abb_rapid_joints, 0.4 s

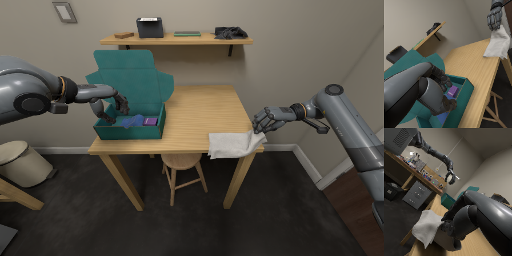R joints 30 56 -5 83 128 -91 -69, 551 -259 862, 1 57 -82, -1 82 57, 0, tips 16 34 123, 23 47 124, 6 46 124, -13 48 121. L joints 133 114 -125 136 96 -39 12, 512 242 967, 18 -12 -98, -81 55 -21, 29, tips 17 -24 123, 26 -70 125, 6 -69 125, -15 -69 121. Torso joints 489. Base. Head 0 42. Camera 134 0 1251, 74 0 -67, 0 -100 0
T_ROB_R: MoveAbsJ [29.7,55.9,-5.1,83.0,128.2,-90.7,-69.4], vmax, fine, tool0;
T_ROB_R: g_MoveTo 0.0;
T_ROB_R: Set_thumb [16.5,34.0,122.8];
T_ROB_R: Set_index [23.5,47.3,123.9];
T_ROB_R: Set_middle [5.6,45.8,124.2];
T_ROB_R: Set_ring [-12.6,47.7,121.1];
T_ROB_L: MoveAbsJ [132.9,114.3,-124.8,136.2,96.2,-38.8,11.6], vmax, fine, tool0;
T_ROB_L: g_MoveTo 29.1;
T_ROB_L: Set_thumb [17.0,-24.1,123.3];
T_ROB_L: Set_index [25.6,-70.1,124.7];
T_ROB_L: Set_middle [5.6,-69.3,124.9];
T_ROB_L: Set_ring [-14.6,-69.4,121.3];
Set_torso [489.3];
Set_base [0.0,0.0,0.0];
Set_head [0.0,42.0];

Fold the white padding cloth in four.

T_ROB_R: MoveAbsJ [33.9,59.8,-9.5,91.8,123.3,-87.0,-61.3], vmax, fine, tool0;
T_ROB_R: Set_thumb [19.8,60.4,111.2];
T_ROB_R: Set_index [22.4,31.5,116.5];
T_ROB_R: Set_middle [5.6,38.6,120.1];
T_ROB_R: Set_ring [-13.1,47.8,121.0];
T_ROB_L: MoveAbsJ [133.0,114.4,-124.7,136.2,96.3,-38.9,11.5], vmax, fine, tool0;
T_ROB_L: g_MoveTo 28.9;
T_ROB_L: Set_thumb [17.0,-23.4,123.3];
T_ROB_L: Set_index [26.0,-70.4,124.9];
T_ROB_L: Set_middle [5.6,-69.2,124.9];
T_ROB_L: Set_ring [-14.4,-69.3,121.2];
Set_torso [488.4];
Set_base [-0.1,0.0,0.0];
Set_head [-0.1,42.0];
